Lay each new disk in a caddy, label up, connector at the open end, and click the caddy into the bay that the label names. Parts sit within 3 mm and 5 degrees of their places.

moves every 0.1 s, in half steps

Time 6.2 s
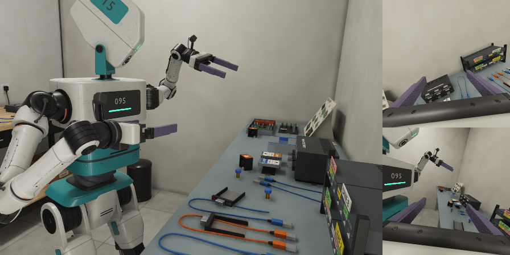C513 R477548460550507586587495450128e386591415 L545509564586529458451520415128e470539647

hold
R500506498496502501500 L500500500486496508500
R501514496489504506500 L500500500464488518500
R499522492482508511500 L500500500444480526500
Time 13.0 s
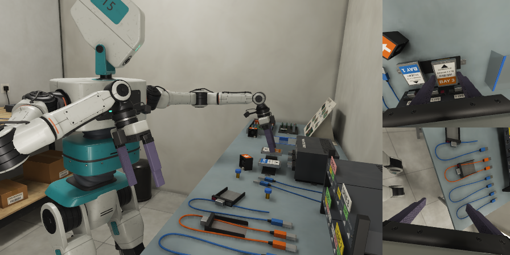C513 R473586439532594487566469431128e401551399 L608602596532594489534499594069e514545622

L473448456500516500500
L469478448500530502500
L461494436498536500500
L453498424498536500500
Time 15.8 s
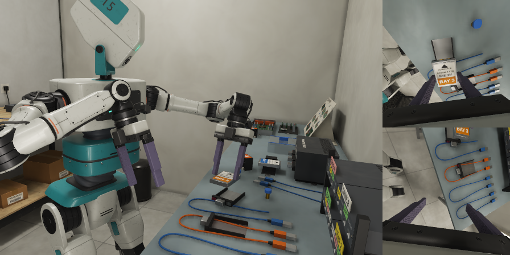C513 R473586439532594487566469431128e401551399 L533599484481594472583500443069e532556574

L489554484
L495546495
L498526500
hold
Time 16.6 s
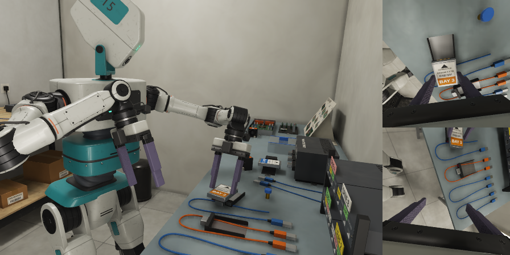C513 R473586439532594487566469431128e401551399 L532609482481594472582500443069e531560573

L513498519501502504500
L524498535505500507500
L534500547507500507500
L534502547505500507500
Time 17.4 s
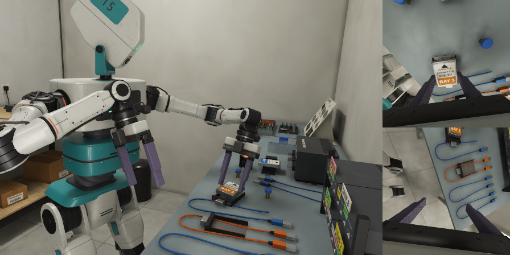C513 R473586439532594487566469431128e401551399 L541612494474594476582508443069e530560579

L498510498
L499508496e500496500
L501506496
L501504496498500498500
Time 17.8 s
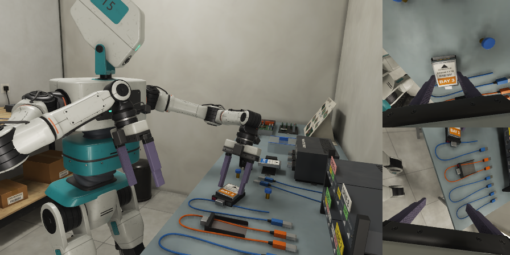C513 R473586439532594487566469431128e401551399 L541614493475594476582508443069e530560578

L499506496495500493500
L498508498494500491500
L498510500493500493500
L498508500
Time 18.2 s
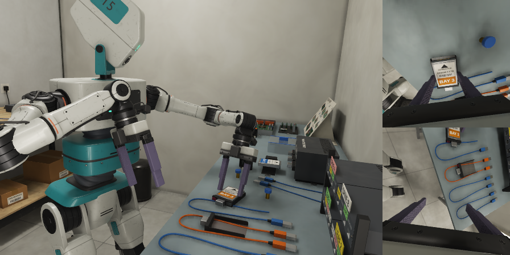C513 R473586439532594487566469431128e401551399 L540616493480594472582501443069e530561582

hold
hold
hold
L500500500500500498513
hold
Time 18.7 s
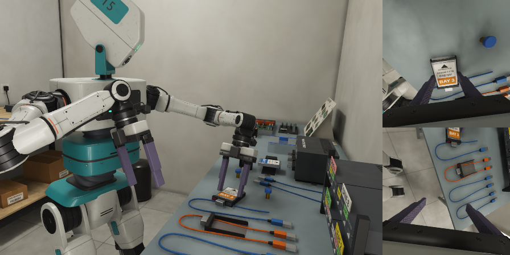C513 R473586439532594487566469431128e401551399 L540616493480594472582500443069e529561582

hold
hold
L498492498
L495476495
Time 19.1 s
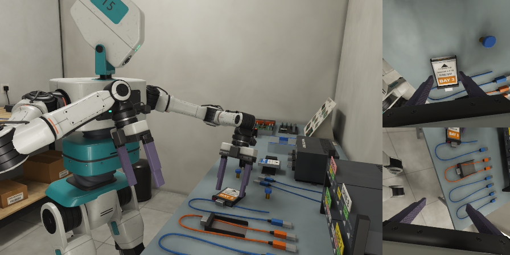C513 R473586439532594487566469431128e401551399 L540615492481594472582500443082e530561582

L494472491505500497472
L492484488514500490500
L488496486523500486500
L487502481526500482500
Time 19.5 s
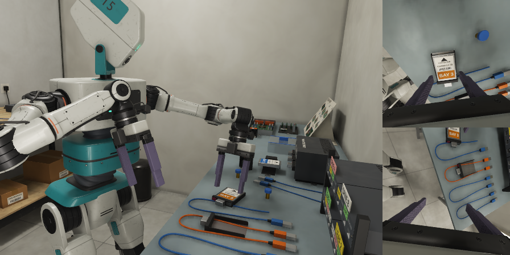C513 R473586439532594487566469431128e401551399 L538611490487597482582500443078e531558575

L486504479528500479500
L484504477528500479500
L484504475528500481500
L484502477528500481500e489476415
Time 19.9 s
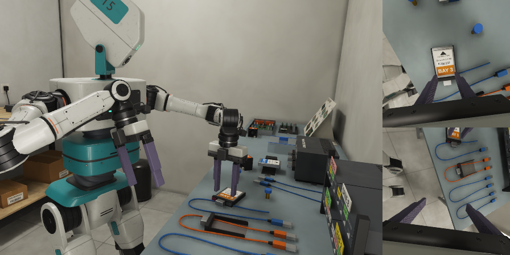C513 R473586439532594487566469431128e401551399 L535612485502600503582500443054e531555557

L482502476528500479500e485466416
L482502476528500479500e478460411
L482500476528502481500e470466411
L484498477528502481500e461466412
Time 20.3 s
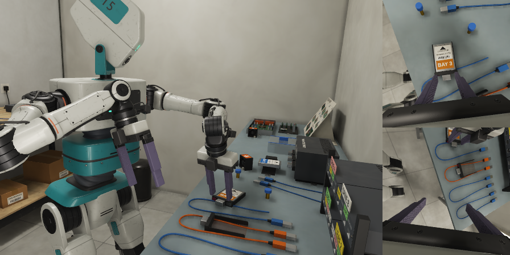C513 R473586439532594487566469431128e401551399 L531613479518595525582500442054e526548537

L486500479524500482500e459474423
L489498484517500487500e466484443
L494500491510500492500e478494467
Le492500488
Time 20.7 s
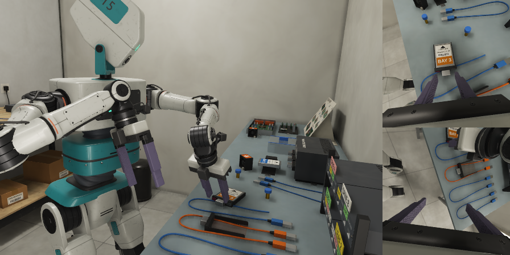C513 R472586439532594487566469431128e401550399 L528612476528588538582499442054e518544524

hold
L500500500
hold
hold
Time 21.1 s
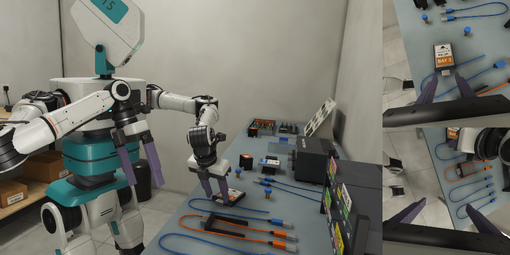C513 R473586439532594487566469431128e401550399 L528612476528588538582499442054e518544524

L505514505502500502500e501494504
L508528512e503492505
L508530514
L506526511500500502460
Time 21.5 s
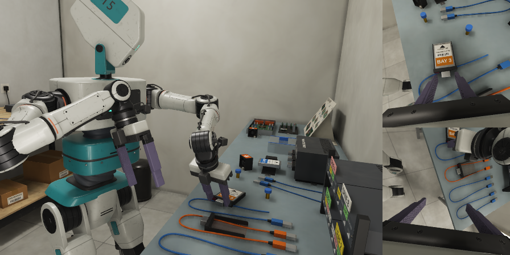C513 R473587439532594487566469431128e401551399 L530617478527588539582500442054e518543525

L505516507500500502460
L504506503500500500460
hold
L500500500500500500467
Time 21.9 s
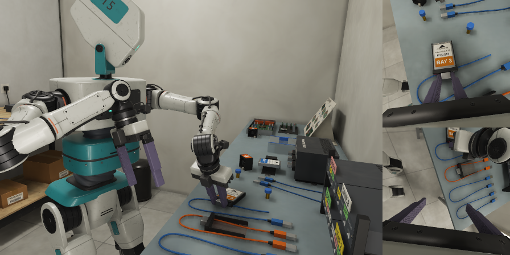C513 R473586439532594487566469431128e401550399 L530619479527588539582501442029e519544526

hold
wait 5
L500478500500502500500
Re502500500 L500452500e504460503
L502424502500504498500e501432504
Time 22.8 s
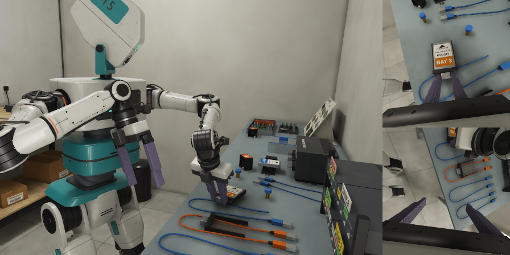C513 R473587439532594487566469431128e401551399 L530614479527589538581501442029e520540527

L505406507502506498500e500420512
L516418525502512498500
L528444546502520500500
L543472565502528500500
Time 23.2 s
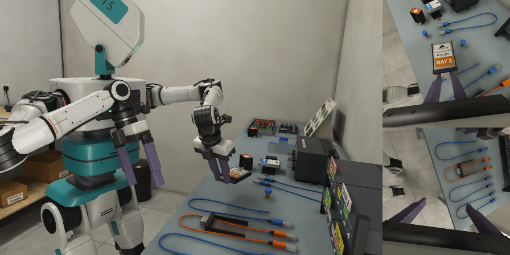C513 R472586439532594487566469431128e401550399 L534598484531589535575500433029e523527534

L551488578502532498500
L552496585502534498500
L553498587502534498500
L553498587502532498500
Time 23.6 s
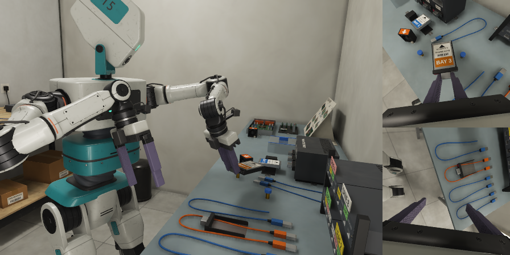C513 R473586439532594487566469431128e400550399 L546597502539588525554500416029e531525559

L554496585500532500500e505496619
L552498585502534500500e496500623
L551498587502534498500e486510621
L552498585503532496500e476514622
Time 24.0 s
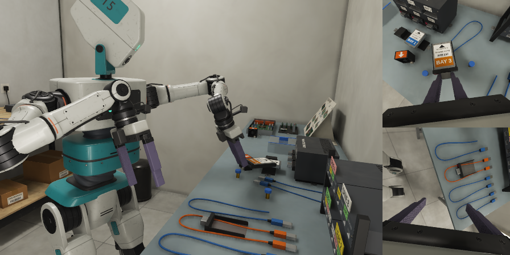C513 R473586439532594487566469431128e401550399 L557597522544589514530500405029e530526587

L552496585503534496500
L552496585502534498500
L552496585502534498500
L550498582500536498500
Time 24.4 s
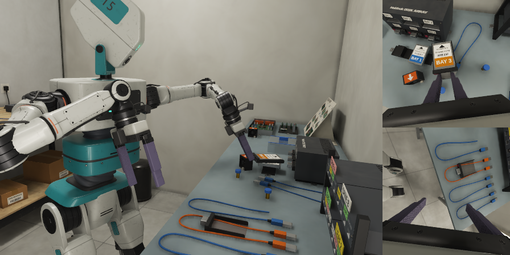C513 R473586439532594487566469431128e401551399 L569596540547588501504500400029e520532612

L550496582501536496500
L550496584503536496500
L548496582502534498500
L537498564500528498500
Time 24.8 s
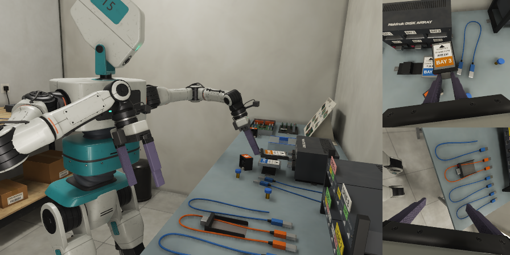C513 R473586439532594487566469431128e401551399 L580596559545588488476500403029e507540629

L526498545501520496500
L514496523501510496500
hold
hold
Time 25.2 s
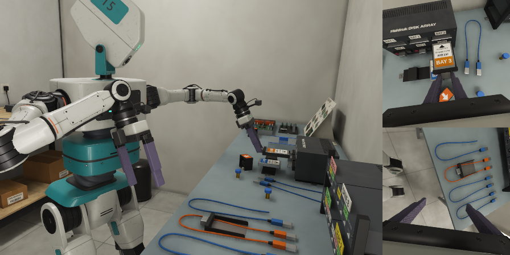C513 R473586439532594487566469431128e401550399 L584596565545588484467500406029e503542632

hold
hold
L513500494500502498500
L528500489
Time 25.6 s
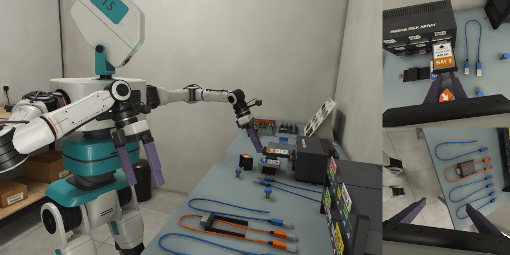C513 R473586439532594487566469431128e401550399 L585596565545588484466500406029e504542631

L531498487500502498500
L528496489
L528496489
L533498488498500498500
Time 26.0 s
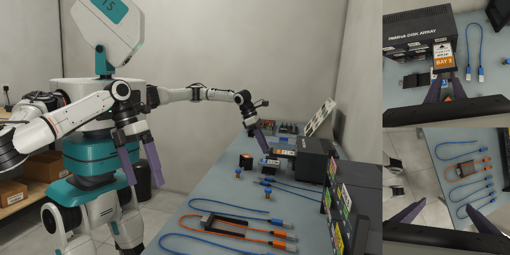C513 R473586439532594487566469431128e401550399 L591596563545588484466501406029e509539627

L546498482
L557496478e534476459
L563496477
L563496477
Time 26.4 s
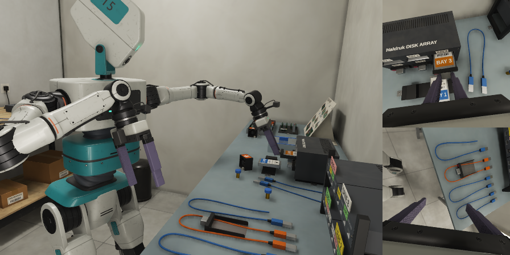C513 R473586439532594487566469431128e401550399 L604596558545588484466500406029e516535618

L552498481
L539498485
L528496489
L522496492
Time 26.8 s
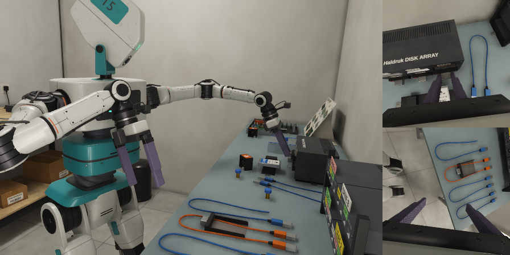C513 R473586439532594487566469431128e401550399 L612597555545588484466500406029e522533610

L522498492
L524498490497500493500
L537500486
L544500484496500489500
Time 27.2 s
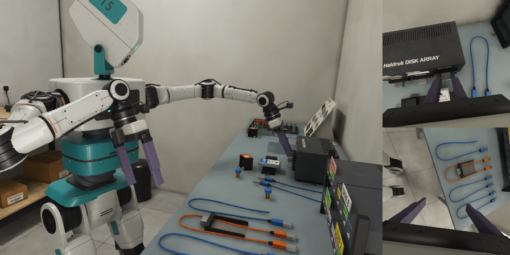C513 R472586439532594487566468432128e401550399 L615596554545588484466500406029e524533606

L542500483496502487500
L544500484
hold
L509508498500500500500 B500500500
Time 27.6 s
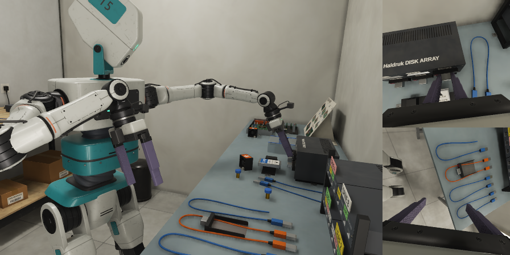C513 R471586439532594487566468432128e401550399 L615596554544588484466500406029e524533606

hold
hold
hold
L509508496
L507508497
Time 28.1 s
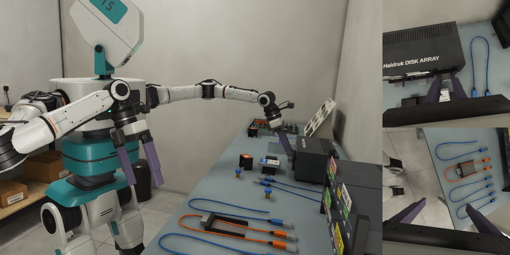C513 R472586439532594487566468431128e401550399 L615596554544588484467500406029e524533606

L504506499
hold
L502504500
L500504502
hold
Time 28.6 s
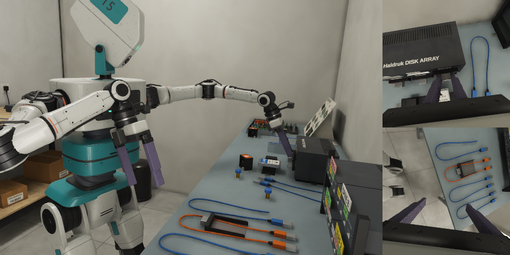C513 R472586439532594487566469431128e401550399 L615596554544588484467500406029e523533607

L496504501
L492504501500502498500
L492504501500502498500
hold
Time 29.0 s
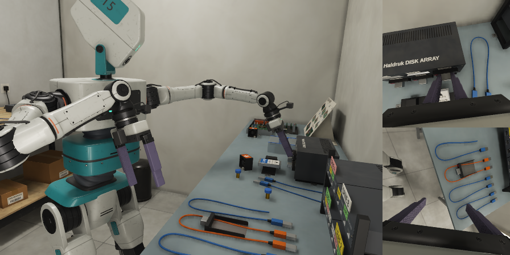C513 R473586439532594487566469431128e401550399 L615596554545588484467500406029e523533608

hold
L491504502502502502525
hold
hold
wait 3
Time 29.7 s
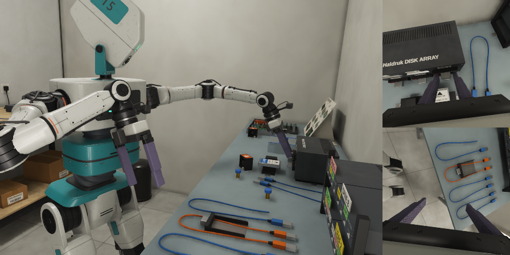C513 R472586439532594487566469431128e401550399 L614597554545588484466500406053e523533608

L498502502
hold
L496498501
L478488508
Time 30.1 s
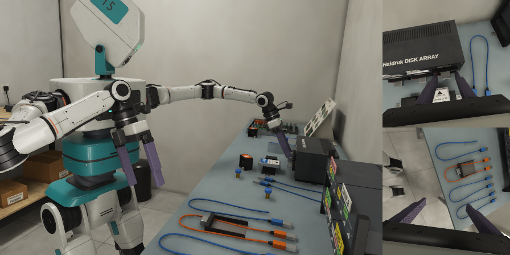C513 R473586439532594487566469431128e401550399 L613596554544588484466500406054e522533609

L461480513
L441474512
L424472502500502502500
L416476481501506504500
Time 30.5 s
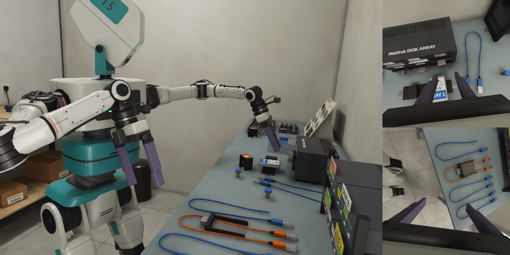C513 R472586439532594487566469431128e401550399 L599591556544588483465500406054e516535618

L412484461503512507500
L409490451503514507500
L408492449503512507500
L406492446503512507500
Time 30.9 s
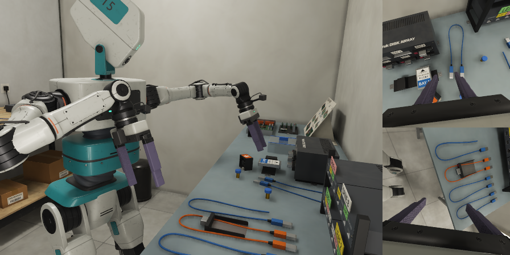C513 R472586439532594487566469431128e401550399 L579588545539590482456501410054e513536622

L407492444503512507500e503486494
L408490445503512507500
L408490447503512507500
L408492449502514509500
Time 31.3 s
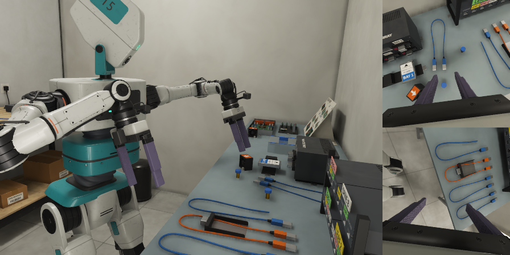C513 R472586439532594487566469431128e401550399 L560586535535592481449501414054e515533619

L413492452502512509500
L430494461501510506500
L452496473
L476498485500504502500
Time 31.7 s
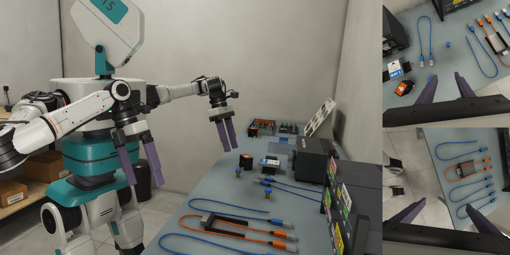C513 R472586439532594487566469431128e401550399 L544585526530593479443500418054e518530615

hold
hold
hold
hold
B500500503
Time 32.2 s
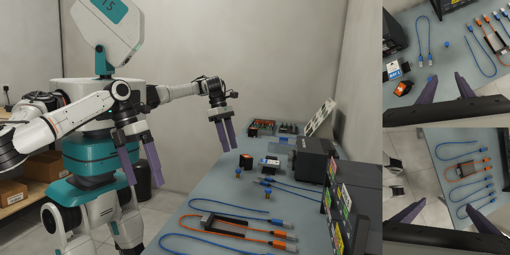C513 R472586439532594487566469431128e401550399 L544585526529593479442500418054e518530614

B500500509
B500500515
B500500521
L500500502 B500500527
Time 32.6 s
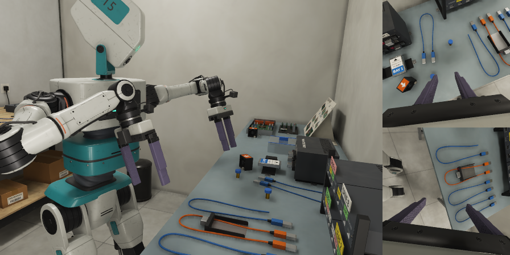C513 R476586442532594489569469434128e406550399 L544585531530593480446500416054e515530619

B500500532
R502500502 B500500537
B500500542
B500500547
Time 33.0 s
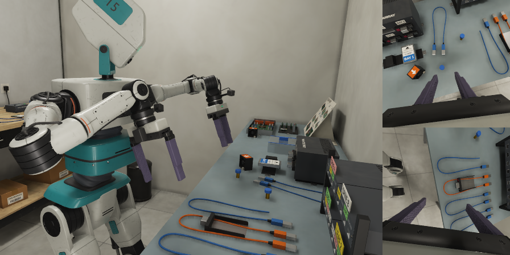C513 R485587449533594492575469441128e422551400 L543585545532593483454500411054e504530631

L500500502500498500500 B500500552
B500500557
B500500561
B500500564
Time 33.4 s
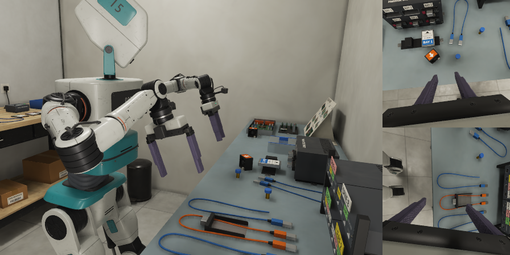C513 R497586463534594498583469455128e444550404 L539585567534593489471500404054e484530646

B500500568
B500500571
B501500574
B501500576
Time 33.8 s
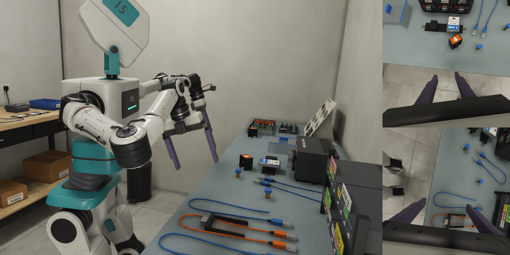C513 R511586486533594506592469476128e471550415 L526585598536593498495500400054e457530659

B500500578
R500500502 B500500580
B500500582
L500500502 B500500583
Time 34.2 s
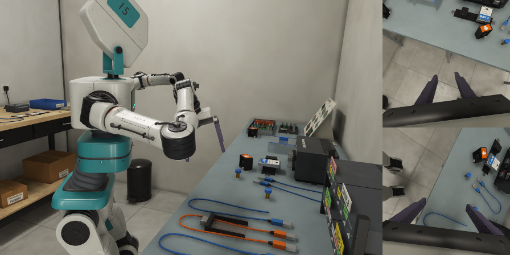C513 R519587513531594514595469500128e498551434 L505585625535593507520500402054e424530667

B500500583
B500500583
B500500582
B500500582
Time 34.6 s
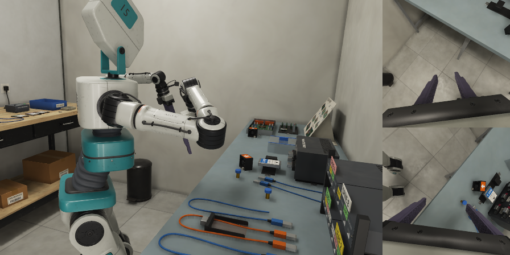C513 R519587542526594521592469525128e520551460 L478585646533593516544500410054e387530666

B500500581
B500500579
B500500576
B500500574
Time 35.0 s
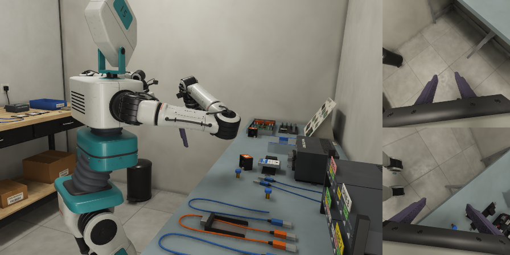C513 R513587569520594527583469546128e534551489 L447585660528593523565500424054e354530657

B500500572
B501500569
B501500565
R502500500 L502500500 B500500561
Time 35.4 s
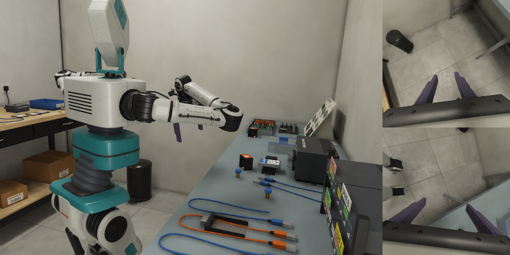C513 R502587590514594531571469563128e540550517 L418585665522593529580500440054e328530642

B500500557
L500500498 B500500553
B500500549
R500500498 B500500544
